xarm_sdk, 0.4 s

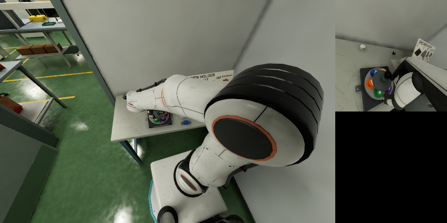R 462 76 110, 0 0 -100, 63 -78 0, 31, tips 21 32 177, 19 108 179, 9 61 105, -14 57 94, -31 55 84. Base. Head -16 52. Camera 12 135 717, 58 -17 -79, -28 -96 0
arm.set_servo_cartesian([461.6, 76.0, 109.8, 179.9, -0.1, 39.1])
arm.set_gripper_position(192)
arm.move_thumb(20.9, 32.4, 176.9)
arm.move_index(19.2, 107.5, 178.9)
arm.move_middle(8.9, 61.5, 105.0)
arm.move_ring(-13.9, 57.0, 94.0)
arm.move_little(-30.5, 55.3, 84.4)
base.move(0.0, 0.0, 0.0)
head.move(-16.4, 52.5)

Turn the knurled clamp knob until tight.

arm.set_servo_cartesian([475.4, 104.8, 109.2, 180.2, 0.1, 39.3])
arm.set_gripper_position(158)
arm.move_thumb(21.0, 32.5, 177.0)
arm.move_index(21.6, 96.0, 177.5)
arm.move_middle(8.7, 61.7, 105.3)
arm.move_ring(-13.9, 57.0, 94.1)
arm.move_little(-30.3, 55.4, 84.4)
